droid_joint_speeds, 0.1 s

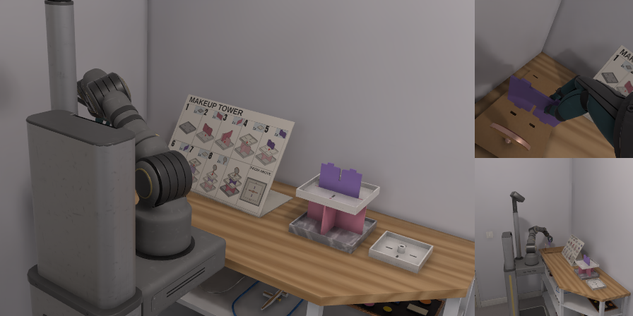R joints -79 55 -29 57 -3 47 76, 382 538 151, -6 26 -96, 100 -4 -7, 0, tips 12 32 104, 18 43 106, 3 44 105. Torso joints 568. Base. Camera -760 -715 736, 78 51 -36, 56 -82 6

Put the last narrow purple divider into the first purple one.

[-0.18, -0.57, -0.27, 0.78, -0.13, -0.05, 0.20, 1.00, 0.000, 0.000, 0.000, 0.000, 0.000, 0.000, 0.000, 0.000, 0.000, 0.000, 0.000, 0.000, 0.00]
